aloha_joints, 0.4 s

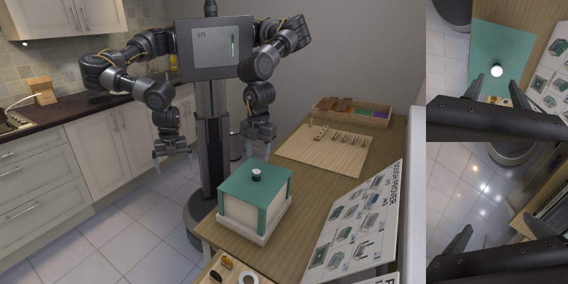R joints 81 36 -102 101 -74 -10 154, 490 -258 936, 0 0 -100, 0 100 0, 110. L joints 94 -5 -116 61 -68 16 109, 595 26 1004, 1 1 -100, 76 65 1, 53. Torso joints 862. Base. Camera 1214 -231 1413, -87 15 -47, 20 98 -6
[1.642, -0.091, -2.026, 1.065, -1.195, 0.272, 1.901, 0.49, 1.412, 0.623, -1.788, 1.757, -1.289, -0.182, 2.692, 1.00, 0.862, 0.000, 0.000, 0.000]

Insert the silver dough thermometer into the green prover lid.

[1.652, -0.090, -2.020, 1.068, -1.204, 0.279, 1.901, 0.49, 1.413, 0.624, -1.787, 1.758, -1.290, -0.181, 2.693, 1.00, 0.862, 0.000, 0.000, 0.000]
